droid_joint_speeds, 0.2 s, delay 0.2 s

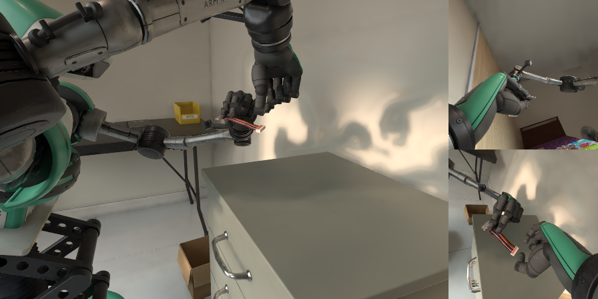R joints -16 117 60 89 129 -76 -22, 558 -281 174, -3 2 -100, 68 73 0, 13, tips 18 27 107, 18 66 108, 7 44 74, -10 41 66, -21 39 60. L joints 83 -3 -52 59 163 -65 -80, 509 -214 166, -49 -86 -10, -5 14 -99, 0, tips 15 -39 125, 25 -51 126, 6 -54 125, -9 -41 61, -21 -40 55. Torso joints 92. Camera 327 -725 263, 30 91 -30, 95 -32 -2

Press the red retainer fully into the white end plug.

[-0.26, 0.82, -0.16, -0.79, 0.06, -0.74, 0.06, 0.87, 0.000, 0.000, 0.000, 0.000, 0.000, 0.000, 0.000, 0.000, 0.000, 0.000, 0.000, 0.000, 0.000, 0.000, 0.000, 0.46, 0.06, -0.28, -0.12, -0.13, -0.15, 0.00, 1.00, 0.000, 0.000, 0.000, 0.000, 0.000, 0.000, 0.000, 0.000, 0.000, 0.000, 0.000, 0.000, 0.000, 0.000, 0.000, -0.008]
